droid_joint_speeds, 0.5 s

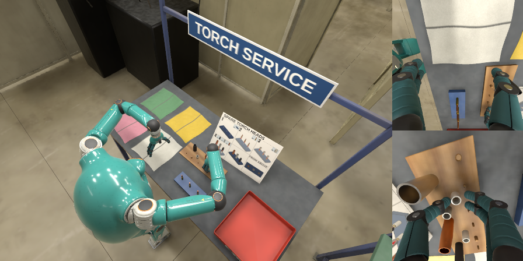R joints 78 54 -70 89 85 -84 -120, 506 -206 889, 0 0 -100, -99 17 0, 25, tips 0 -22 145, 12 20 146, -12 21 147. L joints 82 50 -58 123 -88 99 84, 341 94 988, -1 -1 -100, 100 -10 -1, 126, tips 0 75 145, 12 -74 147, -12 -74 147. Torso joints 483. Base. Camera 6 -566 2166, 41 41 -82, 70 -71 0

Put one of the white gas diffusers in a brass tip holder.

[0.00, 0.00, 0.00, -0.04, 0.00, 0.00, -0.18, 0.80, 0.000, 0.000, 0.000, 0.000, 0.000, 0.000, 0.000, 0.000, 0.000, 0.00, 0.00, 0.00, 0.00, 0.00, 0.00, 0.00, 0.00, 0.000, 0.000, 0.000, 0.000, 0.000, 0.000, 0.000, 0.000, 0.000, 0.000, 0.000, 0.000, 0.000]
